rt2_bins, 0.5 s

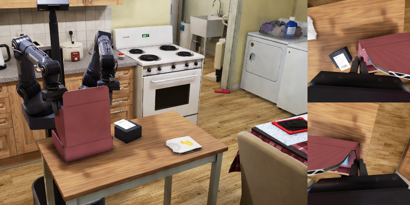R 541 -153 262, 8 3 -100, 26 -96 -1, 5. L 539 121 262, 8 -2 -100, -25 -97 0, 5. Base. Camera 2041 -494 943, -79 47 -38, 50 87 3

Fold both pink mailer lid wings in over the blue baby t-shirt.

0 127 139 128 127 128 77 238 127 117 128 129 128 178 238 128 128 128
